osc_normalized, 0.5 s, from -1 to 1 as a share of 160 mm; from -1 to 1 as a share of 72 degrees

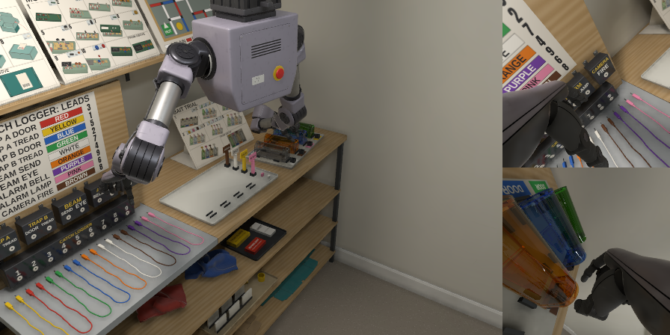R 290 -565 97, -57 -23 -79, 14 -97 17, 19, tips 15 23 124, 23 70 125, 5 44 74, -11 40 66, -27 38 59. L 246 377 204, 0 0 -100, -100 0 0, 96, tips 15 12 123, 26 -105 124, 5 -106 125, -16 -106 122, -40 -102 103. Base. Camera -1064 967 1060, 65 -59 -49, -68 -73 -2

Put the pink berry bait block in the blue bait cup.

[-0.029, 0.187, 0.176, 0.248, 0.129, 0.217, 0.56, 0.000, 0.000, 0.000, 0.000, 0.000, 0.000, 0.000, 0.000, 0.000, 0.000, 0.000, 0.000, 0.000, 0.000, 0.000, 0.000, 0.000, 0.000, 0.000, 0.000, 0.000, -1.00, 0.000, 0.000, 0.000, 0.000, 0.000, 0.000, 0.000, 0.000, 0.000, 0.000, 0.000, 0.000, 0.000, 0.000, 0.000, 0.000, 0.000, 0.000]
